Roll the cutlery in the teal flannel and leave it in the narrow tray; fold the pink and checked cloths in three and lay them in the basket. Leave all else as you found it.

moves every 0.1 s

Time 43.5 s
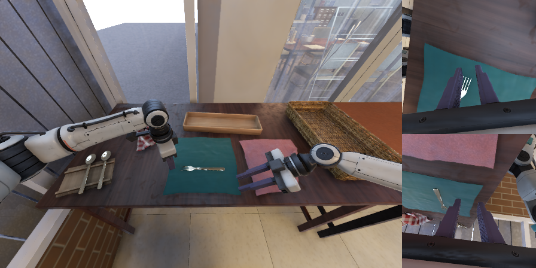C544 R537620309425566502498500400034e633550253 L468621330500600504454497589027e402557291 E500545

L451498497499478500504e466493478
L450499497499478500500
L450498497499478500500
L451498497499478500500
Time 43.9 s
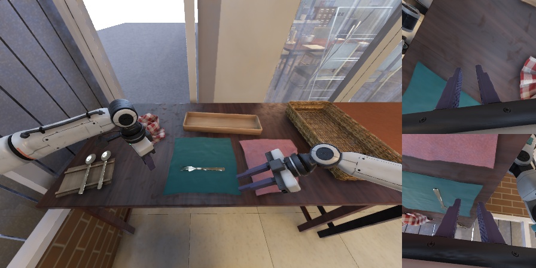C544 R537620309425566502498500400034e633550253 L446620329500600503427498568031e388554280 E500545

L451498497499478500500
L451498497499478500500
L451498497499477500503
L450498497499477500500
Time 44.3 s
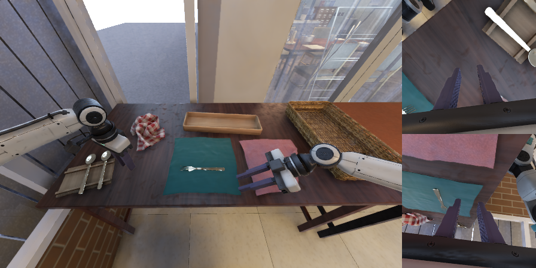C544 R537620309425566502498500400034e633550253 L425619328500600502408499540034e377552269 E500545

L451498497499478500500
L451498497500478500500
L451498498500478500500
L450498497499478500500
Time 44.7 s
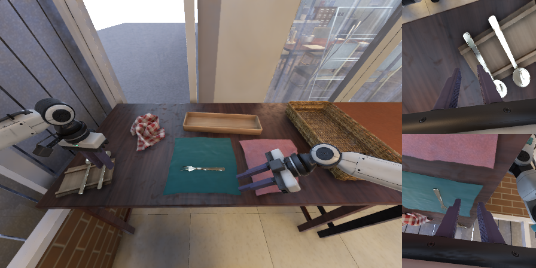C544 R537620309425566502498500400034e633550253 L403618327500600501400500507034e371549258 E500545

L453498497499479500503e492490484
L458499498499481500500
L467499499500485501500
L478499498500490501500
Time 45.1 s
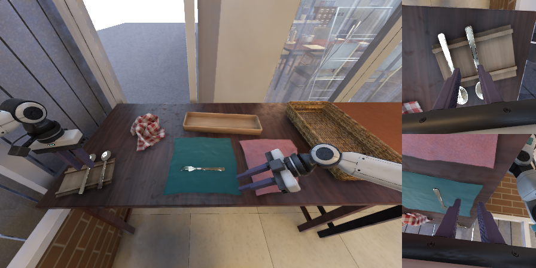C544 R537620309425566502498500400034e633550253 L385618326501600500402501479037e368546253 E500545

L487499499500495500500
L495500500500498500500
L499500500
hold
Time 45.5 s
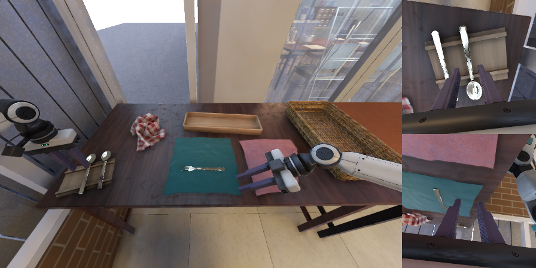C544 R537620309425566502498500400034e633550253 L382617326501600500403501474037e368545252 E500545

hold
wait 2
L500504501
L500509501
L500516501500499500500
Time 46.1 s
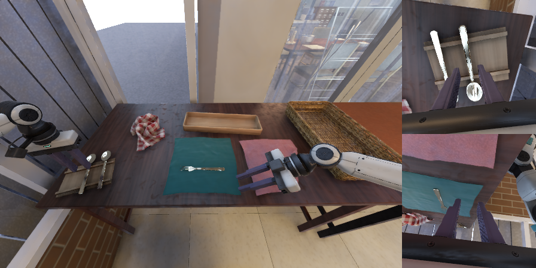C544 R537620309425566502498500400034e633550253 L382620326501600500403500474037e368546252 E500545

L499520501
L499520501500499500500
L500518500500499500500
L500513500
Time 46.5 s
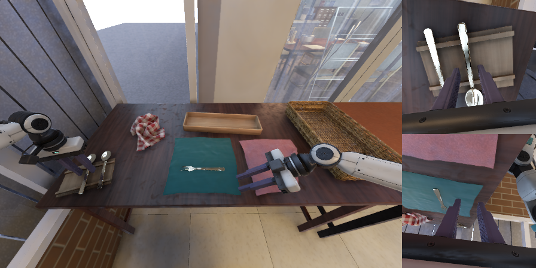C544 R537620309425566502498500400034e633550253 L382627326501600500404501472037e369548253 E500545

L500508500
hold
L500501500
L500500500500500500463
hold
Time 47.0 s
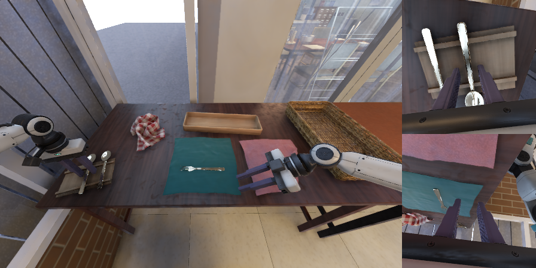C544 R537620309425566502498500400034e633550253 L382630326501600500404500472037e369549253 E500545

hold
hold
hold
hold
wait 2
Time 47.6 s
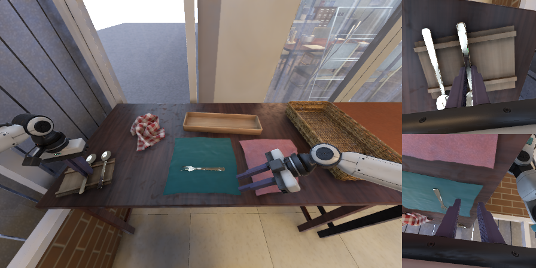C544 R537620309425566502498500400034e633550253 L382630326501600499404500472010e369549253 E500545

L500495500
L500490500
L505484501500503500500
L511481501500506500500
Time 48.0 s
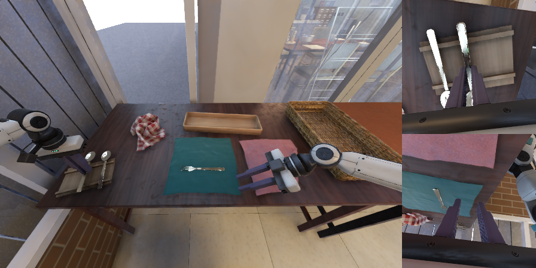C544 R537620309425566502498500400034e633550253 L382626327501600500403501474010e369548253 E500545

L521481501500510500500
L530483501500515500500
L539486502500519500500
L544488503500521500500e506500515
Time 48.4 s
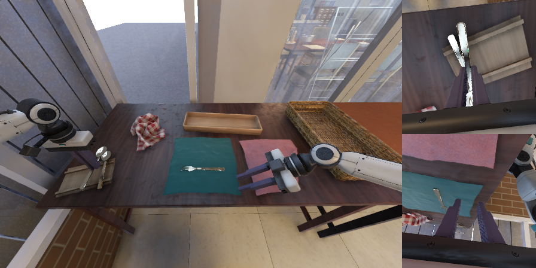C544 R537620309425566502498500400034e633550253 L397617327500600500400500499010e370548256 E500545

L546491503499522499500e508501518
L547493502499523499500e510503520
L549496503500523499500
L550498503500522500500
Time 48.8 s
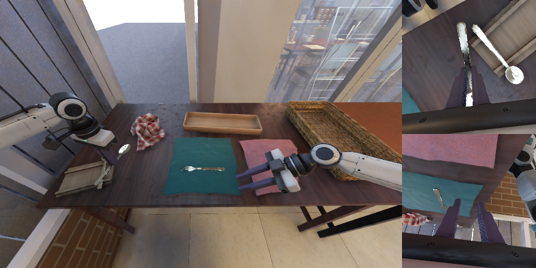C544 R537620309425566502498500400034e633550253 L418615328500600499406500533010e374549265 E500545

L551501502500522500500
L552503502500522499500
L552504503500522499500
L553504503501522499500
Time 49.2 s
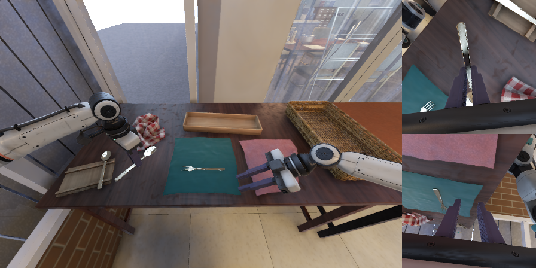C544 R537620309425566502498500400034e633550253 L441616329500600499422501562010e384553277 E500545

L553504503501522499500e529504528
L552503503500522499500
L552503503500522499500
L553504503501523500500
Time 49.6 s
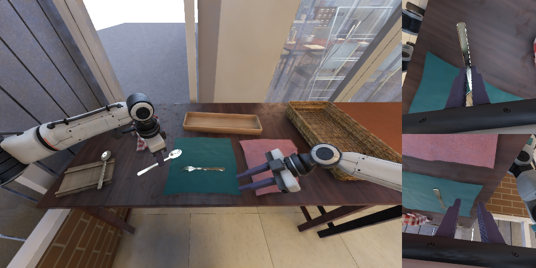C544 R537620309425566502498500400034e633550253 L461617330501600499443501582010e398555289 E500545

L553504503501523500500
L552503503500522499500
L552503502500522499500
L551504502501522499500e544498516
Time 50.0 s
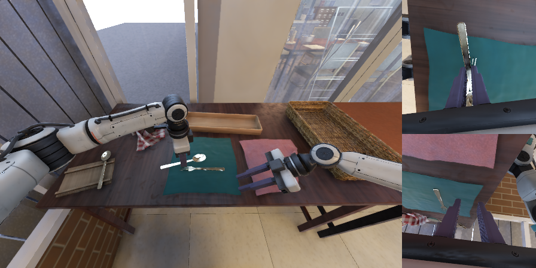C544 R537620309425566502498500400034e633550253 L487619331500600499479501598010e417556298 E500545

L546505503501519499500
L539507503501516499500
L527512501501511499500
L515515500501507500500
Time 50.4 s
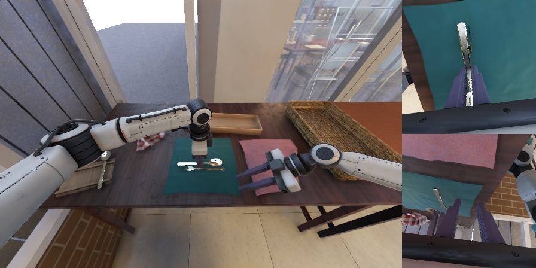C544 R537620309425566502498500400034e633550253 L501623332500600500500500600010e432556301 E500545

L507515500
L502514500
L500511500500500499500
L500507500
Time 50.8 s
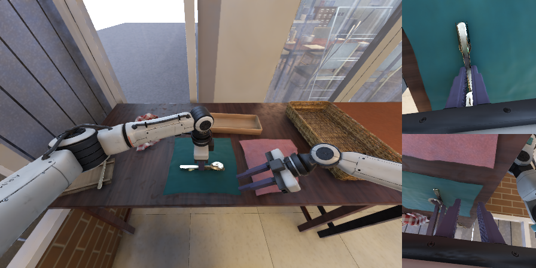C544 R537620309425566502498500400034e633550253 L503629332501600500502500600010e433559301 E500545

hold
hold
hold
L500500500500500501514
hold
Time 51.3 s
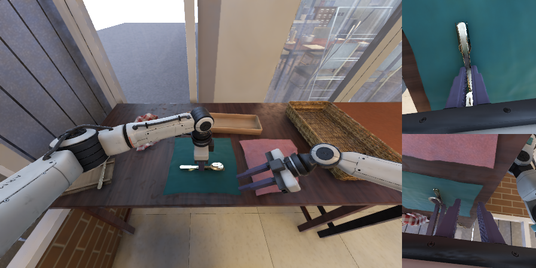C544 R537620309425566502498500400034e633550253 L503629332500600500502500600010e434560301 E500545

hold
hold
L500498500
L500494500
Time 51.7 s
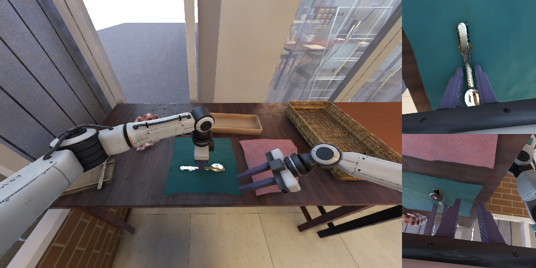C544 R537620309425566502498500400034e633550253 L503629332500600500502500600024e434559301 E500545

L498489500500499500500
L494485500500497500500
L487483500500494500503
L478485500499489500500
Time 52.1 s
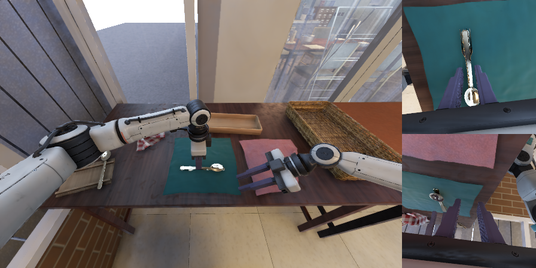C544 R537620309425566502498500400034e633550253 L500623332500600500497500600024e431557301 E500545

L469490500499484500500
L461495499500480500500e464497492
L457498499500478500500
L455498500500478500500
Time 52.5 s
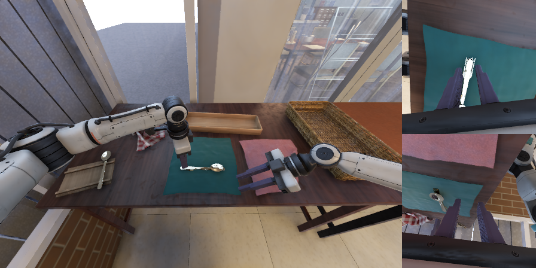C544 R537620309425566502498500400034e633550253 L482620332501600500465500594027e416556298 E500545

L455499499499478500500
L456499499499478500503
L456499499499478501500
L456498499500478501500
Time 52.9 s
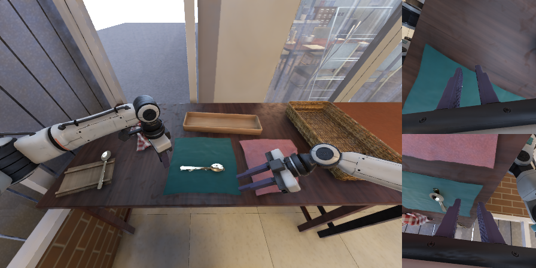C544 R537620309425566502498500400034e633550253 L462619332501600500436501577027e401556290 E500545

L456498499500478501505
L456499499499478500500e473495480
L456499499499478500500e474493479
L455498500500477501500e475492478
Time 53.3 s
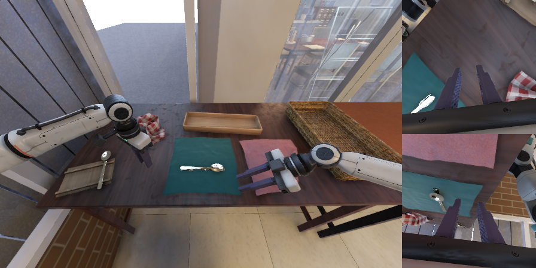C544 R537620309425566502498500400034e633550253 L445619331501600500416501555032e388555281 E500545

L455498500500477501500
L456498499500478500500
L456499499500478500503
L456499499500478501500
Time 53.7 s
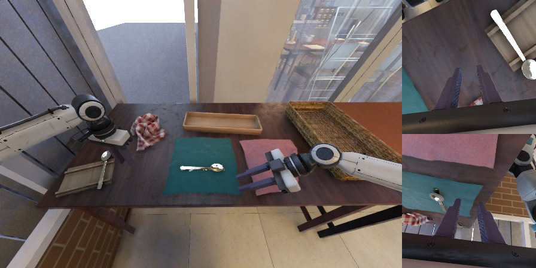C544 R537620309425566502498500400034e633550253 L423618331501600500402501519032e379552271 E500545

L456498499499478501504
L456498500500478500500
L458499500500479500500
L462499499500481501500
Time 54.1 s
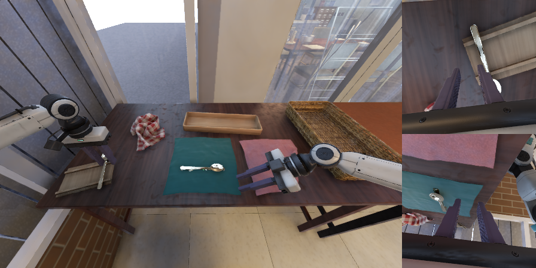C544 R537620309425566502498500400034e633550253 L405617331501600500401501487036e374550263 E500545

L470499500500485501500
L480499500500490500500
L489499500500494500500
hold
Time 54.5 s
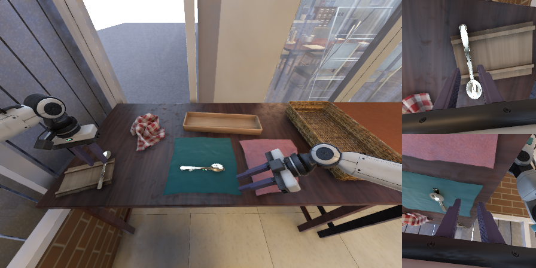C544 R537620309425566502498500400034e633550253 L397617331501600500404501474036e372549260 E500545

L499500500
hold
hold
L501504500
L501509500
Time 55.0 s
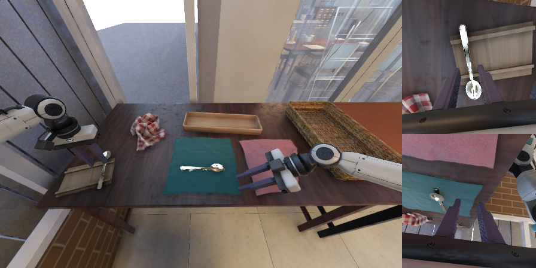C544 R537620309425566502498500400034e633550253 L397618331501600500404501473036e372549260 E500545

L500516499
L500520499
L500520499
L500518499
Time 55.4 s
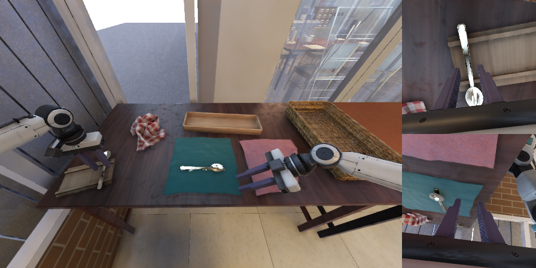C544 R537620309425566502498500400034e633550253 L397626331501600500404500473036e372551260 E500545

L500513500500499500500
L500508500
L500503500
L500501500
